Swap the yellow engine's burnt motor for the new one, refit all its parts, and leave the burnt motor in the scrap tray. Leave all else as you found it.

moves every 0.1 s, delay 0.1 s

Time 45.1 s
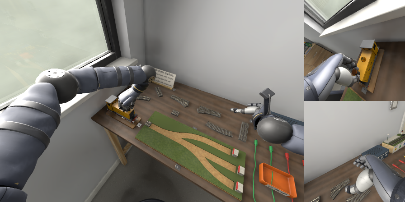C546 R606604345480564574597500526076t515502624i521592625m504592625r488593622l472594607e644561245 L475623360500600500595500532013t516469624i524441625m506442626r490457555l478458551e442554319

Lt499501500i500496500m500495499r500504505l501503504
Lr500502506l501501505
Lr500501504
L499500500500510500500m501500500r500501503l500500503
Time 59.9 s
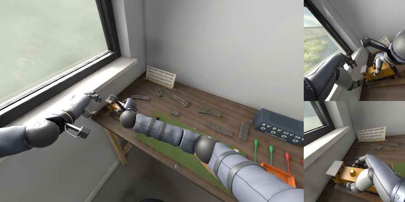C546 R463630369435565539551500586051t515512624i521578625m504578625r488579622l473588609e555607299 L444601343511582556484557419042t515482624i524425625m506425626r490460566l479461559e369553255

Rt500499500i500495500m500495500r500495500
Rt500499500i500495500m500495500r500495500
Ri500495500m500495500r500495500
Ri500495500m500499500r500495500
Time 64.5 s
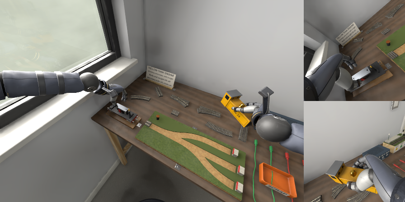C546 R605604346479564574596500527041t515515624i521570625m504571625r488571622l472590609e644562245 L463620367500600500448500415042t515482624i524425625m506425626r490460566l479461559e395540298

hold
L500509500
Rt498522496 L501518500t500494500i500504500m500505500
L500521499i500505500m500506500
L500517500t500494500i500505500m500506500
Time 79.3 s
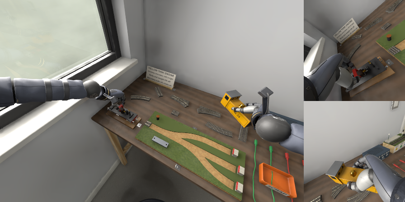C546 R605604346479564574596500527041t514515624i520570626m504571626r488571622l472583609e644563246 L462629369500600500448500415011t515471624i515436625m506455563r490459557l478459551e396545299

L500490500
hold
hold
hold
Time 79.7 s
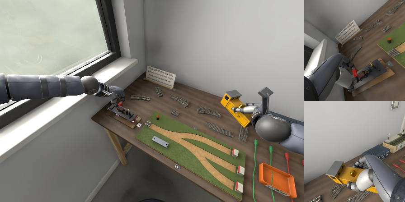C546 R605604346479564574596500527041t514514624i520570625m504570625r488571622l472582609e644563245 L462624368500600500448500415011t515471624i515436625m506455563r490458556l478458551e395543298

L504488498t504465484i507538481r500499499e501491499
L510477493t504467486i507536483
L522480481t504468487i507535484
L532489471t504469487i506534484
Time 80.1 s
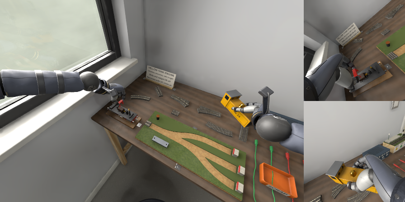C546 R605604346479564574596500527041t514514624i520570625m504570625r488571622l472582609e644563245 L465618366500600500448500415011t515471624i515436625m506455563r490457556l478458551e395539297

L536496467t503470488i506533485
L537500467
L537505466t503471488i506532485e514502512
L536510467e518506515
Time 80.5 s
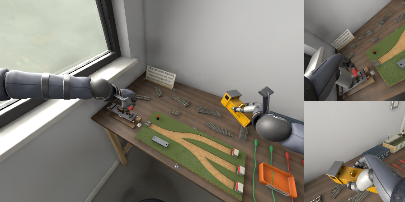C546 R605604346479564574596500527041t514514624i520570625m504570625r488571622l472582609e644563245 L481616352500600500448500415011t515471624i516435626m506455563r490457555l478458550e398538300

Rt502522496m500494498l501499500 L534518469e521514517
L532526472
L528533477i506531487
L522536481
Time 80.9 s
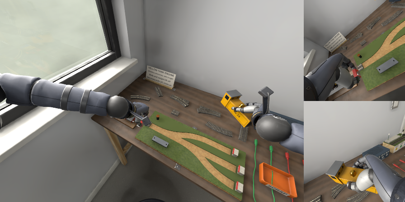C546 R605604346479564574596500527041t515514624i520570625m504570625r488570622l473581609e644563246 L496626339500600500448500415011t515472624i515436625m506455563r490457555l478458550e407544307

Re500499500 L512533489e515526508
L503527496e508519503
L499520499e504513501
L499512500e502509500
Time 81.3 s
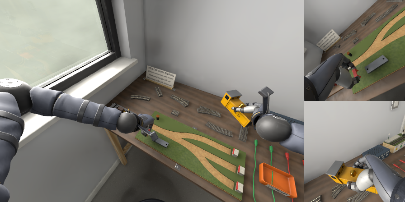C546 R605604346479564574596500527041t515514624i520570625m504570625r488570622l473581609e644562245 L501639334500600500448500415011t515472624i515436626m506455563r490457555l478458550e414556311

L500505500
L500502500t502478493i504524491
Lt500492498i501508498
Rt500522496l500499500 Lt500501500i500499500
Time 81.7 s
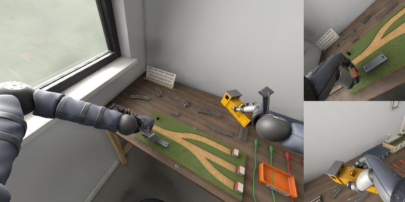C546 R605604346479564574596500527041t515514624i520570625m504570625r488570622l473581609e644562246 L501642335500600500448500415012t515472624i515436626m506455563r490457555l478458550e414558311

Lt500502500i500498500
Lt500503500i500497500
Lt500504500i500496500
Lt500509500i500490500m500500502r500502504l500501504
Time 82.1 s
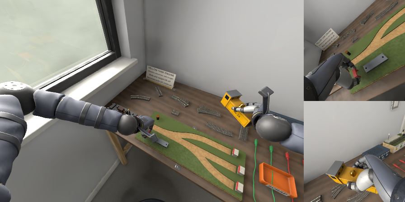C546 R605604346479564574596500527041t515514624i520570625m504570625r488570622l473580609e644562245 L501642335500600500448500415016t515475624i515433626m506455563r490457555l478458550e414558311

Lt500507500i500492500m500502507r500501503l500501503
L500499500t500504500m500501509r500502507l501502506
Lm500501507r500501504l500501503
L500499500500501500500m500500505
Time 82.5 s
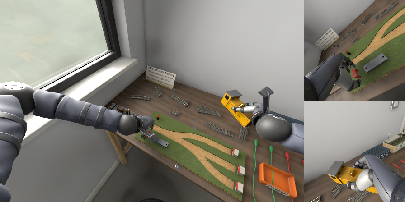C546 R605604346479564574596500527041t515514624i520570625m504570625r488570622l473580609e644563245 L501642335500600500448500415027t515482624i515424626m506457571r490459561l478460555e414558311

L500495500i500501499r500500502l500500502
L499483500r500500502
L496471503
L490465510500499500500r500500502l501500502
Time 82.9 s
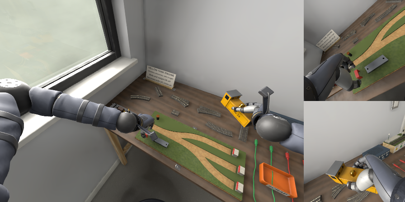C546 R605604346479564574596500527041t515514624i520570625m504570625r488570622l473580609e644562245 L500637335500600500447500415026t515482624i515425625m506457574r490459564l478460558e413556311

L482465517r500500502e486467491
Rt499522496l500499500 L475468525e481468487
L470473531
L466479532
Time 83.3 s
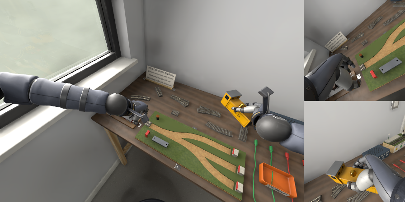C546 R605604346479564574596500527041t515514624i520570625m504570625r488570622l473580609e644563246 L491622344500600500448500415026t515482624i515425625m506457574r490459566l479461559e407543307

L463485533
L462491533
L462498532e489495490
L461506531e492499493
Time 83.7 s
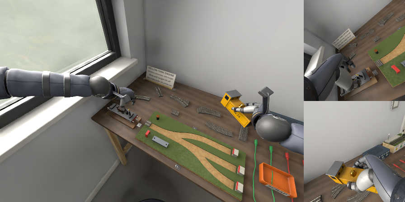C546 R605604346479564574596500527041t514514624i520570625m504571625r488571622l473579609e644563246 L475616358501600500448500415026t515482624i515425625m506457574r490459566l479461559e399538300

L466512527
L476518518
L486518509501500501500
L494509503e498509500
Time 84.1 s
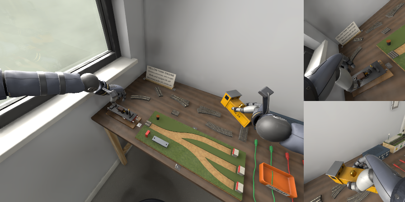C546 R605604346479564574596500527041t514514624i520570625m504571625r488571622l473579609e644563245 L462623368500600499448500415026t515482624i515425625m506457574r490459566l479461559e396540298

hold
hold
L500500500
Li500499501
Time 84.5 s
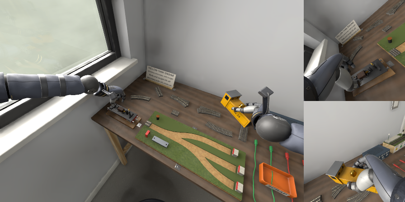C546 R605604346479564574596500527041t514514624i520570625m504571625r488571622l473579609e644563246 L461624369500600500448500415026t515482624i515425625m506457574r490459566l479461559e395542298

Lt500505501i501492502m499499508
Lt500515502i504484502m498493528
Lt500525500i507475500m499468546
Lt501525498i506480498m500446541
Li505486497m501449523
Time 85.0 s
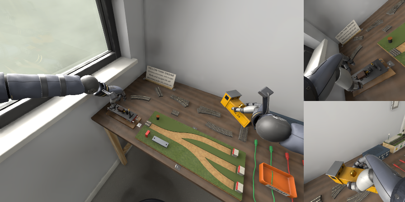C546 R605604346479564574596500527041t514514624i520570625m504571625r488571622l473579609e644563246 L461624369500600500448500415052t514496626i518408627m505450603r490459566l479461559e395542298

Lm502468504
Lm501484500
hold
hold
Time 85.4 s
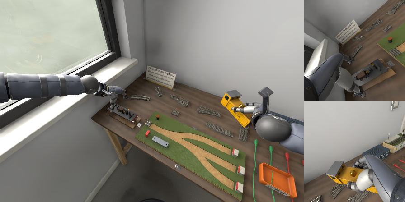C546 R605604346479564574596500527041t514514624i520570625m504571625r488571622l473579609e644563245 L461624369500600500448500415096t515512623i523397625m506398625r490459566l479461559e396542298

hold
L500507499t500495501i501501500m500501500
L501515499t500486501i501509500m500510500
L501517499t500484501i500510500m500512500
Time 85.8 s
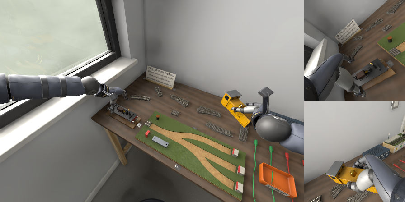C546 R605604346479564574596500527041t514514624i520570625m504571625r488571622l473579609e644563246 L461626369500600500448500415096t516510624i523399626m506395625r490459566l479461559e396543299

L500515500t499494500i500501499m500504500
L500513500t499495500i500502499m500505500
L500511500t500493500i500504500m500505500
L500507499t500494500i500505500m500504500
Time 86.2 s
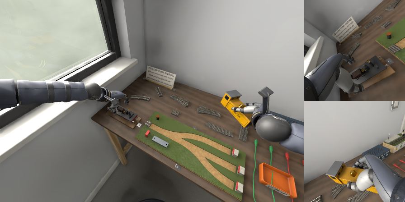C546 R605604346479564574596500527041t514514624i520570625m504571625r488571622l473579609e644563245 L462633369500600500448500415078t515498624i524406625m506404626r490459566l479461559e397547300

Lt500495500i500505500m500505500
Lt500496500i500504500m500505500
Lt500496500i500504500
Lt500496500i500505500m500505500
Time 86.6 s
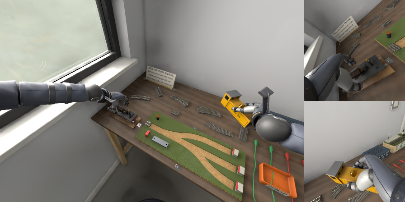C546 R605604346479564574596500527041t514514624i520570625m504571625r488571622l473579609e644563245 L462634368500600500448500415064t515491624i524412625m506411626r490459566l479461559e397548300

Lt500496500i500505500m500505500
Lt500496500i500505500m500505500
Lt500496500i500505500m500505500
Lt500497500i500505500m500505500
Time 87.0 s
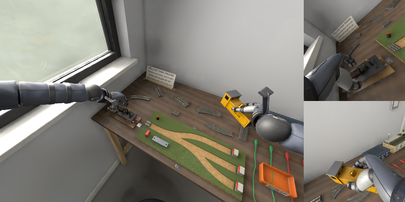C546 R605604346479564574596500527041t514514624i520570625m504571625r488571622l473579609e644563245 L462634368500600500448500415054t515486624i524418625m506417626r490459566l479461559e397548300

Rt501522496m501494499l500499500 Lt500497500i500505500m500505500
Lt500497500i500505500m500505500
Lt500497500i500505500m500505500
Lt500496500i500505500m500505500
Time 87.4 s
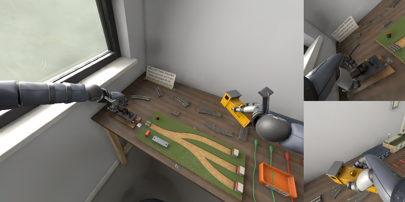C546 R605604346479564574596500527041t515514624i520570625m504571626r488571622l473579609e644563245 L462634368500600500448500415044t515482624i524424626m506423626r490459566l479461559e397548300

Lt500496500i500505500m500505500
Lt500496500i500505500m500506500
Lt500496500i500505500m500505500
Lt500496500i500505500m500506500
